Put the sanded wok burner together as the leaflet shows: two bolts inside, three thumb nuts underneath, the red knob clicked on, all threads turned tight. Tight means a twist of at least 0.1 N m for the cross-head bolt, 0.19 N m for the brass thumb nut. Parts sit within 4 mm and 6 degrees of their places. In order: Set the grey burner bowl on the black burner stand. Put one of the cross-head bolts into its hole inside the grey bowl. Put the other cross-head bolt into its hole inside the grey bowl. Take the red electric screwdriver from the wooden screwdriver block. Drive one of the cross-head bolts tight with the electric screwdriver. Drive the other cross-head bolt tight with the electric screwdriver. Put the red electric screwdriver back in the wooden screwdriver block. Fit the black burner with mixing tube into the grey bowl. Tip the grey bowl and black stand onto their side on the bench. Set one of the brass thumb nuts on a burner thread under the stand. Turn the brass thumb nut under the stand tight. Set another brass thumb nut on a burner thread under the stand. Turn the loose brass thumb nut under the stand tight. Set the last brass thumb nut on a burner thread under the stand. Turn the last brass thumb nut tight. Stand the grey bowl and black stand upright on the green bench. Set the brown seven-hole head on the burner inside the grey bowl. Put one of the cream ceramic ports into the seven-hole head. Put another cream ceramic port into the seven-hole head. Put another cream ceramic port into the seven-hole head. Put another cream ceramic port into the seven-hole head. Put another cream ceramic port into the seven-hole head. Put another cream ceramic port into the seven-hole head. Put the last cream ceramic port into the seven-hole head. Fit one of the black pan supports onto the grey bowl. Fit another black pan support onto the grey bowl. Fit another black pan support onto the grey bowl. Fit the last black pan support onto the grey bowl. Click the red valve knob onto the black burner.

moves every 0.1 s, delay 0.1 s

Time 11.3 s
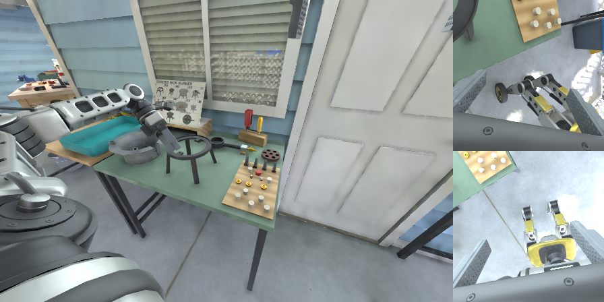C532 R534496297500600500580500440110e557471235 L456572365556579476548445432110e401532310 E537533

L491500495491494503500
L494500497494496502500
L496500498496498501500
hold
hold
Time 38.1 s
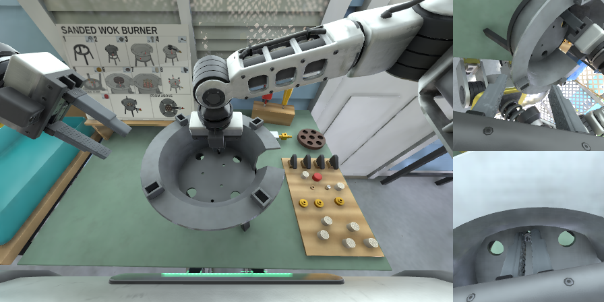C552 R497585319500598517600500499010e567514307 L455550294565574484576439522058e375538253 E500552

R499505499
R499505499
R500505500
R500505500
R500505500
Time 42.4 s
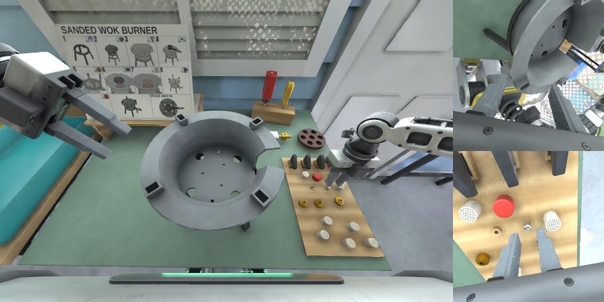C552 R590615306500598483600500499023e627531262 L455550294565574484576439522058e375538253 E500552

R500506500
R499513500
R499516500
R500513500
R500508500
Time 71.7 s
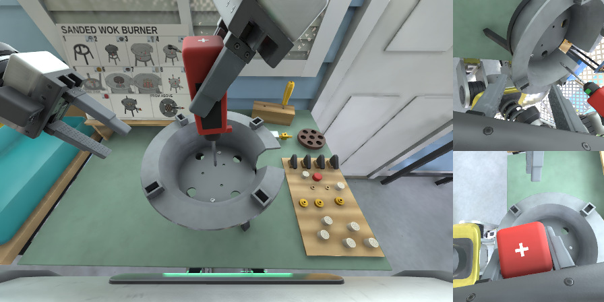C552 R493526296442581493489501599042e594503295 L455550294565574484576438522058e375538253 E500552

R521488564501527500500e507494493
R522495565501528500500e506496494
R524501565500530500500e503497496
R526505565500531500500e501497498
R527510563501531500500e499498500
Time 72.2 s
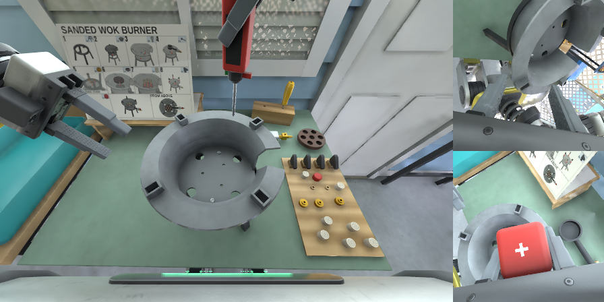C552 R504520329446581521538502593042e597500292 L455550294565574484576439522058e375538253 E500552

R528514562501532500500e495499503
R529517561500532499500e492500505
R530520559500532499500e488501508
R530524557501531499500e486503510
R530526555501530500500e484507512
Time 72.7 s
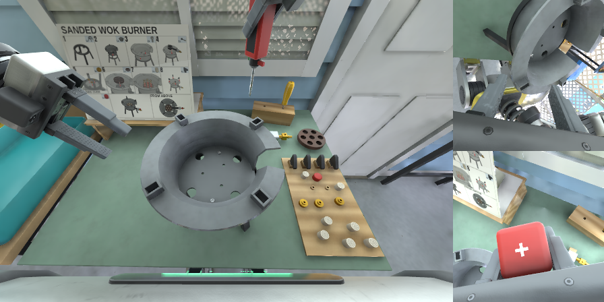C552 R519528362467582547582501557042e594500294 L455550294565574484576439522058e375538253 E500552

R531529553501529500500e481508513
R531532550500527499500e477512515
R530535548500525499500e474515515
R529538545501524500500
R528541542501522500500
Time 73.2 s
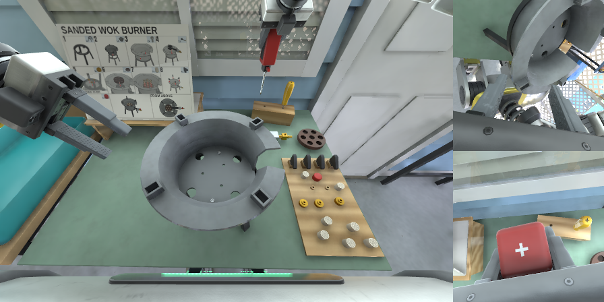C552 R536544390495582557600501508042e582506301 L455550294565575484576439522058e375538253 E500552

R526543536501518499500
R518542525501513499500
R509540514501508499500
R503544506
R500549501
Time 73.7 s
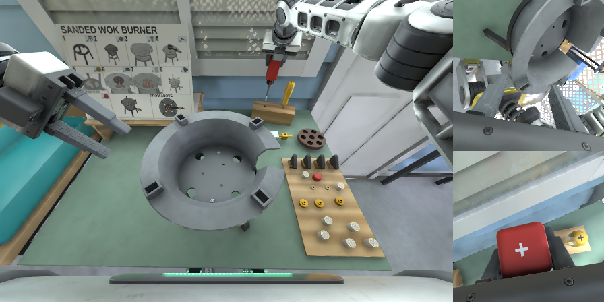C552 R548566406512581557598501478042e568519308 L455550294565575484576439522058e375538253 E500552

R499543500e497520501
R499531499500500500500e496512501
R499515499
hold
hold
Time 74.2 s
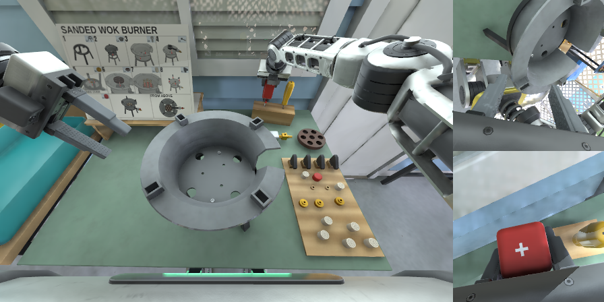C552 R548585407513581557598500478042e566529309 L455550294565574484576438522058e375538253 E500552

hold
R500500500500500500528
hold
R500501499
hold
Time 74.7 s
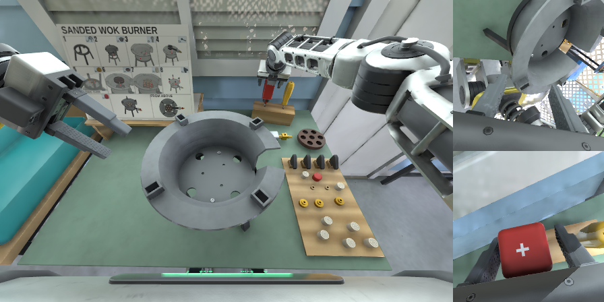C552 R548585407513581557598500478070e566529309 L455550294565574484576439522058e375538253 E500552

hold
hold
R499494496
R497483488
R496473481
R496468478
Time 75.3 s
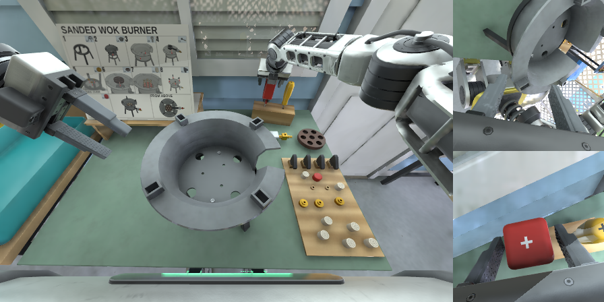C552 R547582405513581557598500478070e570526308 L455550294565574484576439522058e375538253 E500552

R493477476498495499480
R490495472495487497500
R488511469492478495500e520493493
R485518469490471493500
R482519470489467492500
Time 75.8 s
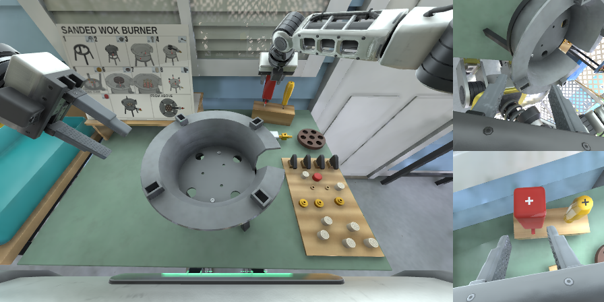C552 R543575391506584554600495496050e583517304 L455550294565574484576438522058e375538253 E500552

R481519471489466491500
R482518475489466491500
R482518477489466491500
R482519478488465491500
R481519480489465491500e484509507
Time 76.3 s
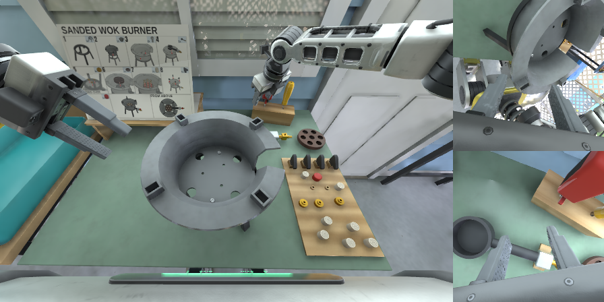C552 R534585376493593535581485556050e585520304 L455550294565574484576439522058e375538253 E500552

R481521481489465491500e480509507
R481523482489466491500e474512509
R482528484489466491500e471517508
R483533487489466492500e467521506
R487535490491473493500e468521504
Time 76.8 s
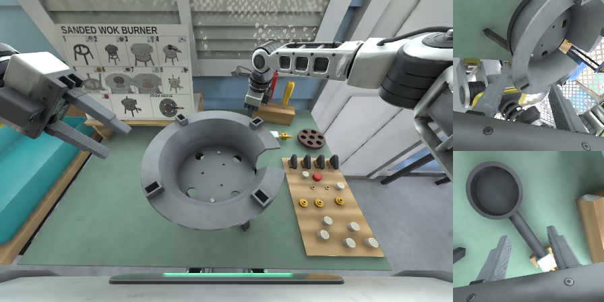C552 R524597366494599510529492595050e574527308 L455550294565574484576439522058e375538253 E500552

R494533495495484496500
R499524499498492498500
R500511500
hold
hold
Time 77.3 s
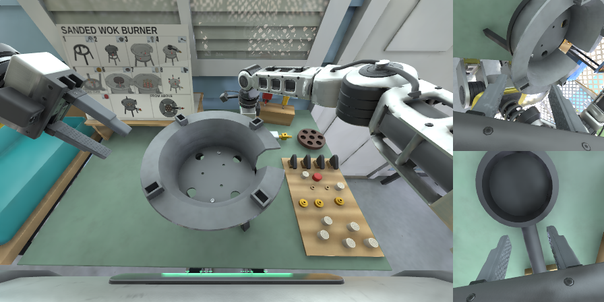C552 R520611363500600499501501600050e563536309 L455550294565574484576439522058e375538253 E500552

hold
hold
R500510500
R500521499
R499525499
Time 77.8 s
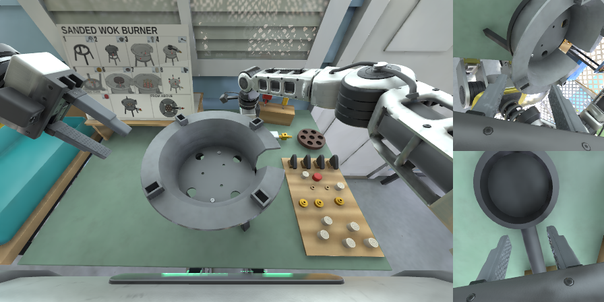C552 R520613363500600500501500600050e563536309 L455550294565574484576439522058e375538253 E500552

R499521500
R500512500
R500504500
hold
R500500500500500500460
R500500500500500500460
